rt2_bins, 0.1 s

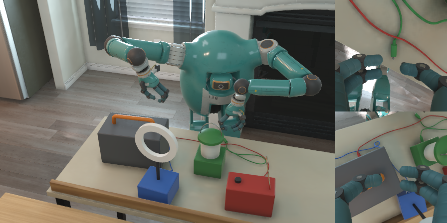R 425 -328 1124, -13 32 -94, 60 78 18, 24, tips 0 -21 130, 12 20 131, -12 20 130. L 353 3 888, 3 -18 -98, 23 -96 19, 24, tips 0 21 130, 12 -20 131, -12 -20 130. Base. Camera 1848 -340 2019, -83 3 -56, 6 100 -3

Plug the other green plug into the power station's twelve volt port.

0 128 128 128 128 128 128 206 128 128 128 128 128 128 128 128 128 128 127 125 130 127 128 205 128 128 128 128 128 128 128 128 128 128 128 128
